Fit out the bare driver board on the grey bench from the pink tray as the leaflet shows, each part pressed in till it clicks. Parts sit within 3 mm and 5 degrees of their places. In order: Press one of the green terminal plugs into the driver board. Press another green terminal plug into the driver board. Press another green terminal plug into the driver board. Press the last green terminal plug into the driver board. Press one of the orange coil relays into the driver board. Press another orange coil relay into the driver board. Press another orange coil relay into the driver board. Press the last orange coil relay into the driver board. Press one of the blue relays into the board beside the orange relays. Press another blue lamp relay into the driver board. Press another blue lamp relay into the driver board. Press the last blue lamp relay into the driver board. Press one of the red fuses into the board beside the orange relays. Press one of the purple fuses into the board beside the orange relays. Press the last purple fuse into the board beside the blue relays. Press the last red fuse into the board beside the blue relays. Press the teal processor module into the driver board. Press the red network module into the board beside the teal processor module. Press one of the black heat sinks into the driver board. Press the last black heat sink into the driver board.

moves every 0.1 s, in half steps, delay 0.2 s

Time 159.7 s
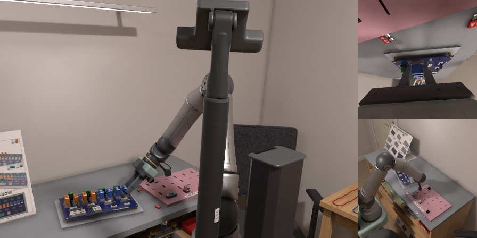C515 R458646534436570468544500410041e534539504

R501488498501498498500
R504466498504498495500
R512444494509496484500
R523432492516494469500
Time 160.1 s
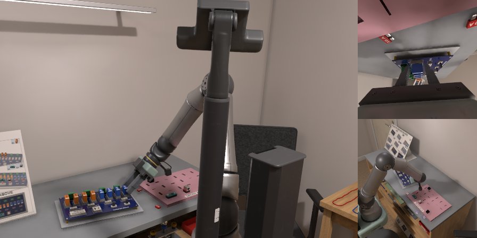C515 R459644534437571468545500411041e534537501

R531444489523492457500
R538474486527488451500
R541492486531488446486
R544498485534488445500
